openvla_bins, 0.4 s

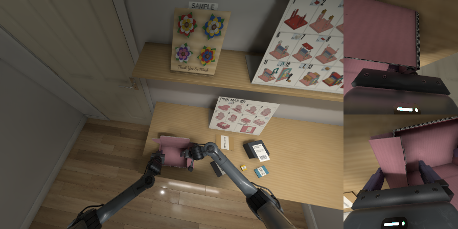R 119 299 833, -13 40 91, -99 -15 -7, 92. L -90 291 889, 6 -12 99, -99 -9 5, 13. Base. Head 0 63. Camera 946, 0 -45 -89

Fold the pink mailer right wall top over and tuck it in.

117 119 115 147 82 147 248 128 128 128 128 128 128 24 128 128 128 128 128
